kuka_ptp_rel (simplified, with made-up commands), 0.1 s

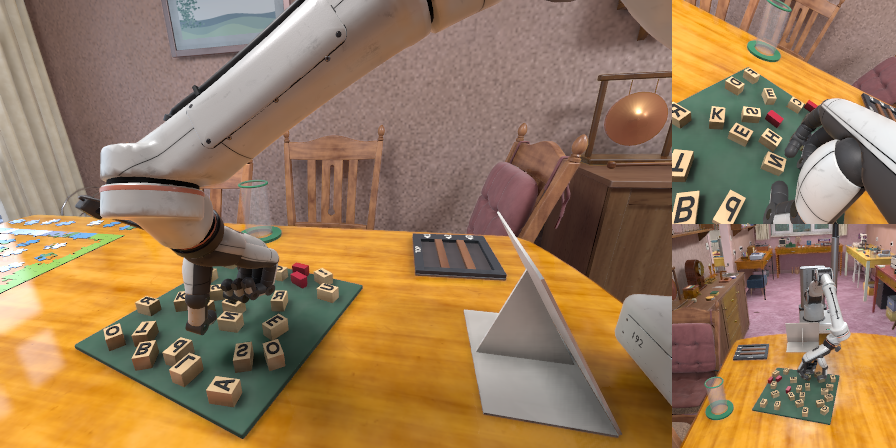R joints -9 49 73 -64 77 107, 770 -37 59, 18 -1 -98, -9 -100 -1, 23, tips 23 36 155, 24 97 156, 9 62 106, -14 57 94, -30 56 85. Torso joints 578. Base. Camera 471 361 376, 23 -91 -35, -97 -23 -4

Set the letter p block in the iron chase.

PTP_REL {A1 -0.26, A2 -0.15, A3 -0.68, A4 -0.02, A5 0.94, A6 -0.77}
